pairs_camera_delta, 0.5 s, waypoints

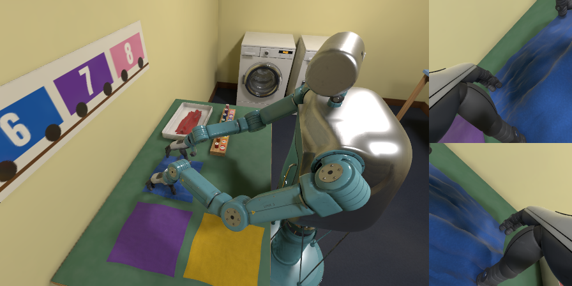R -196 79 1116, -14 72 68, -95 -29 12, 88, tips 15 -5 124, 21 98 126, 4 99 125. L -236 214 974, -4 74 67, 96 21 -19, 92, tips 15 10 123, 21 -95 125, 4 -99 125. Base. Camera 818, 1 -75 -66

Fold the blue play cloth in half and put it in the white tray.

R: position x=+0 y=+0 z=+1 rotation rx=+0.0 ry=-0.1 rz=+0.1 grip=+3 thumb thumb_x=-1 thumb_y=-2 thumb_z=+0 index index_x=+0 index_y=+0 index_z=+0 middle middle_x=+0 middle_y=+0 middle_z=+0 | L: position x=-6 y=+0 z=+3 rotation rx=+0.2 ry=-0.3 rz=+0.2 grip=-17 thumb thumb_x=+0 thumb_y=-11 thumb_z=+2 index index_x=+0 index_y=+5 index_z=+0 middle middle_x=+0 middle_y=+8 middle_z=+0 | base forward=+0 left=+0 turn_left=+0.0
